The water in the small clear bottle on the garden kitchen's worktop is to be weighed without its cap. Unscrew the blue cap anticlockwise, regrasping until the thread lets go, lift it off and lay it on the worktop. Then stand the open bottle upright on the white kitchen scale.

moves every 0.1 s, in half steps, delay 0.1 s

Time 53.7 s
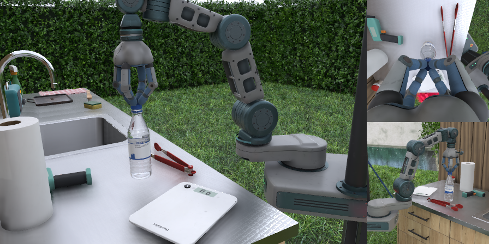C516 R465543460499600500597501475013t500484656i516500655m500516655r484500655e532500477

hold
R498510500
R500502500i491500496m500490496r510500496
R500498500t500502499i496500498m500495498r505500498
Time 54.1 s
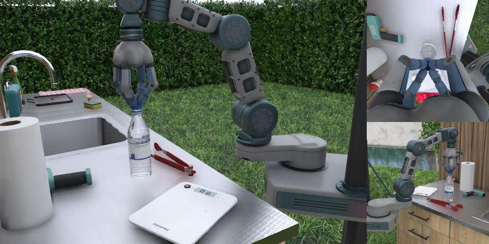C516 R465542460500600500597500475013t500484656i516500655m500516655r484500655e532500477

R500494500t500493501i505500501m500505501r495500501
Rt500488502i512500502m500512502r488500502
Rt500487502i513500502m500514502r486500502
R500506500i509500502m500510502
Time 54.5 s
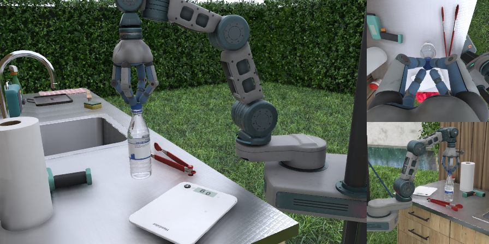C516 R465542460500600500597500475027t500476657i523500656m500522657r478500657e531500476

R500512500t500497500r495500500
R500514502m500501500r499500500
R500512502
hold
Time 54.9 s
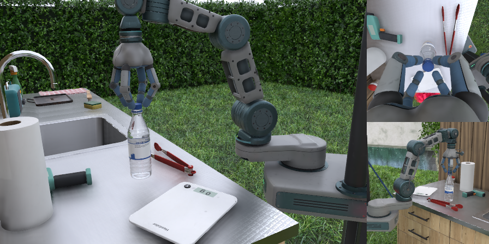C516 R465544460500600500597500475039t500471657i529500658m500529658r471500657e532500477

hold
hold
Rt500505500i495500500m500495500r505500500
hold
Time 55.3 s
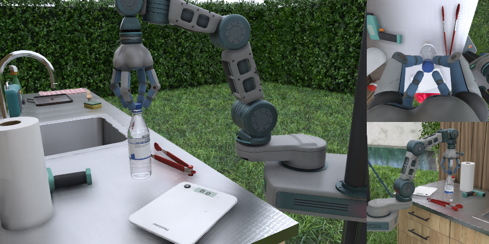C516 R465544460500600500597500475039t500471657i529500658m500529657r471500657e532500477

Rt500505500i495500500
Rt500505500i495500500m500495500r505500500
Rt500505500i494500500m500495500r505500500
Rt500501499i497500499m500497499r502500499
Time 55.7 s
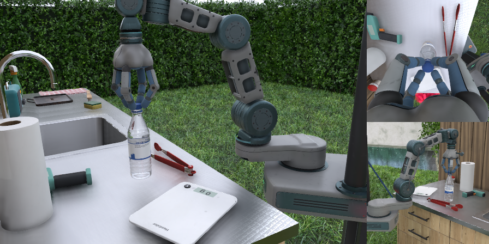C516 R465544460500600500597500475028t500477658i524500658m500524658r476500658e532500477

Rt500504497i493500496m500493496r506500496
Rt500507496i488500494m500488494r511500494
R500498500i487500494m500488494r512500495
R500490500t500507497
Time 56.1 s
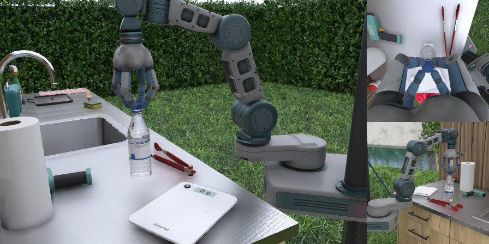C516 R465544460500600500597500475027t500478657i523500657m500523657r477500657e532500477

R500480500
R500472500r511500495
R500472500
R500476500
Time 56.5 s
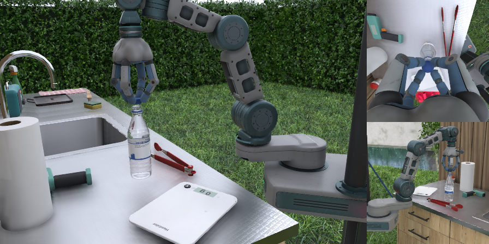C516 R465539460500600500597500475027t500478657i523500657m500523657r477500657e530500476

R500484500
R500494500
hold
hold
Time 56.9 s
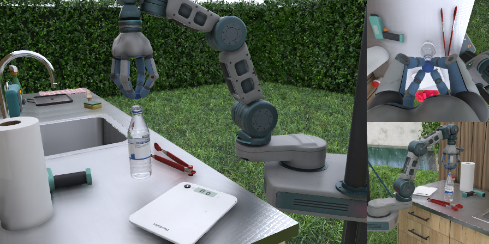C516 R465537460500600500597500475027t500478657i523500657m500523657r477500657e530501476

R500500492
R499502480
R498502458
R497504440
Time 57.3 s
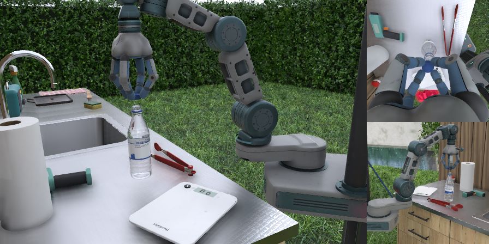C516 R465537455500600500597500475027t500478657i523500657m500523657r477500657e529501473

R498506420
R497512408500502500500
R497528406
R496548414
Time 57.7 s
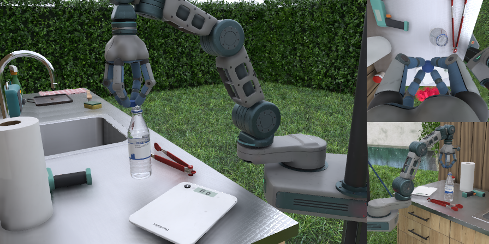C516 R465541437501600500597500474027t500478657i523500657m500523657r477500657e525504464

R497572438
R498590462500502500500
R501596480e518492497
R501598490e514494503
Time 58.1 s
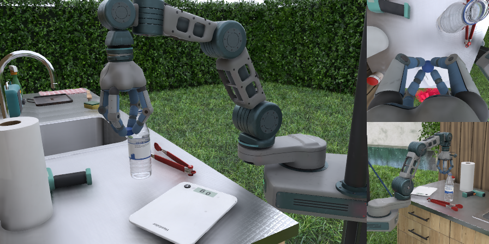C516 R464555428501600501596499474027t500478657i523500657m500523657r477500657e526504460

R500600494
R500600498500502502500
R500596496
R500590494
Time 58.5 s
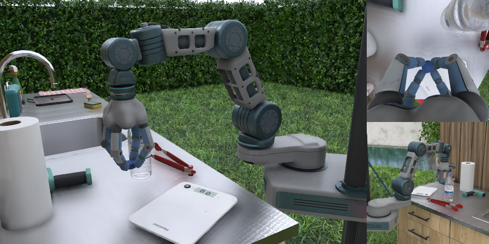C516 R464579426501600501596500473027t500478657i523500657m500523657r477500657e526504460

R500574496
R500556498
R502538500
R502528500
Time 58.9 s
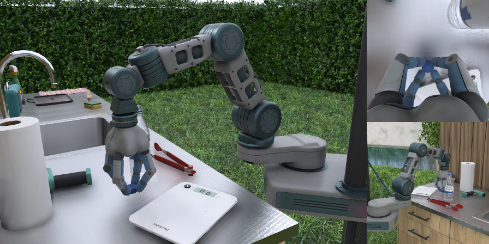C516 R464591425500600501596500473027t500478657i523500657m500523657r477500657e524506459

R500522500
R500518500t500505498i490500495m500491496r509500496
R500512500t500502500i496500499m500496499r503500499
Rt500499500i501500500m500501500r499500500
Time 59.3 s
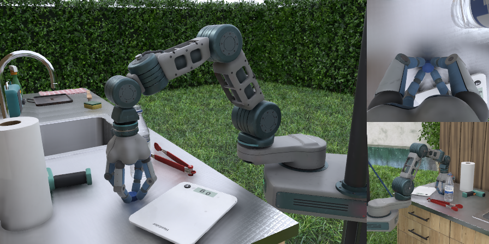C516 R464596425500600501596500473027t500477657i523500657m500523657r477500657e523506459

Rt500497500i503500500m500503500r497500500
Rt500495500i505500500m500505500r495500500
Rt500492500i508500500m500507500r492500500
Rt500494500i509500500r494500500
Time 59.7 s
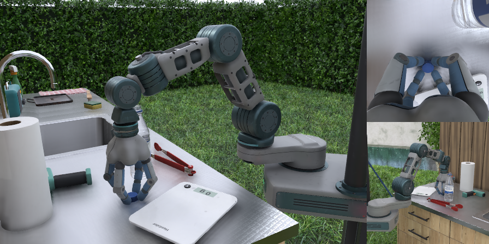C516 R464596425500600501596500473034t500473657i526500657m500527657r474500657e523506459

Ri508500499
Ri504500500
Ri499500500
Ri501500500m500499500
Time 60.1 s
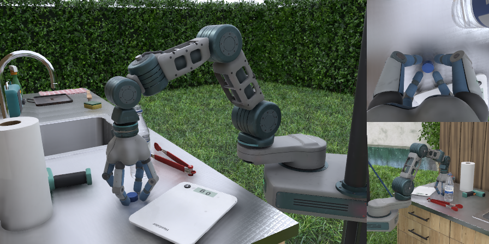C516 R464596425500600501596500473044t500469657i534500657m500531657r469500657e523506459

Rt500503499i495500498m500495498r505500498
Rt500506498i491500497m500490497r510500497
Rt500507498i489500497m500489496r511500497
R500492502t500503499i494500498m500495498r505500498
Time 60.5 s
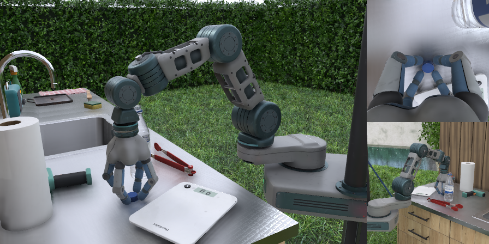C516 R464596425500600501596500473034t500472656i528500655m500525655r474500655e523506459

R500482502t500495501i504500501m500506501r494500501
R502462502t500481502i521500503m500524503r477500503
R504444502498502502500t500469502i533500503m500535503r466500503
R510424504498504508500t500474501
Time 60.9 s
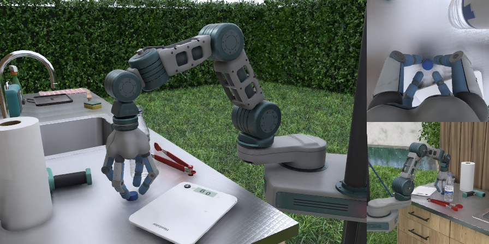C516 R464589425499600500596500472065t500457658i541500658m500541657r459500657e525505460

R516410509497506514500i517500500
R519402511495508516500
R519400513495508516500
R519402513495508516500
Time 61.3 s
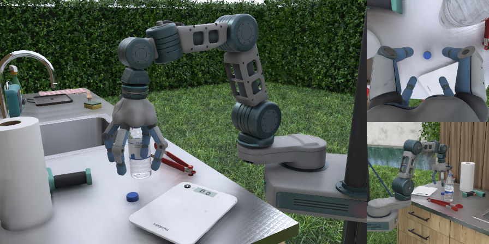C516 R468569428488599497594510467097t500442658i558500658m500558658r443500658e537499466

R521402513495508516500
R523406523493508518500
R524414539493510520500
R525434563493512524500
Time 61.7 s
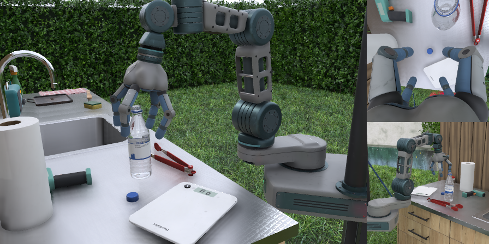C516 R472549433475596493589521460097t500442658i558500658m500558658r442500658e550496472

R524458583491512526500
R521482597489512525500
R517498599489510523500
R516506585491510520500
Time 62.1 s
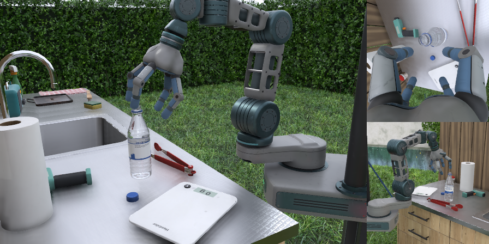C516 R476543449458590489582532452097t500442658i558500658m500558658r442500658e564497485

R513506569493508516500
R510504547496504510500
R506502530498502506500
R503502514500502502500
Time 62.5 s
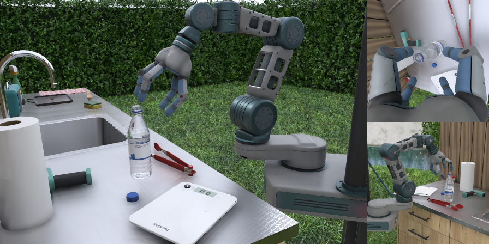C516 R478544462448584487575538446097t500442658i558500658m500558658r442500658e578502497

hold
hold
hold
R496506500m500499500r501500500
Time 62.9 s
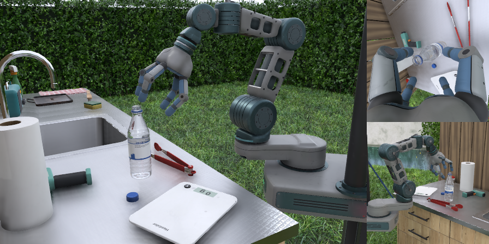C516 R478544463448584487575538446097t500442658i558500658m500558658r442500658e578502497

R490518497t500504500i494500500m500494500r506500500
R482538497t500501500i499500500m500499500r501500500
R476552495t500505499i493500499m500493499r507500499
R470564492t500499500i501500500m500501500r498500500
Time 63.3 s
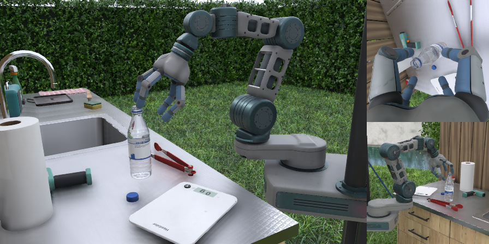C516 R475551462448585488575538446092t500444657i555500657m500555658r446500657e575501497

R468570492t500499500
R470564492
R472552495t500505500i495500500m500495500r505500500
R478536495t500505500i495500500m500495500r505500500
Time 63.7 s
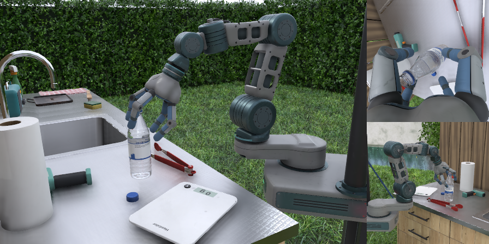C516 R469563461448585488575538446093t500444657i556500658m500555658r444500658e570499495

R486522497t500505500i495500500m500495500r505500500
R494510498t500505500i495500500m500495500r505500500
Rt500505500i495500500m500495500r505500500
Rt500505500i495500500m500495500r505500500
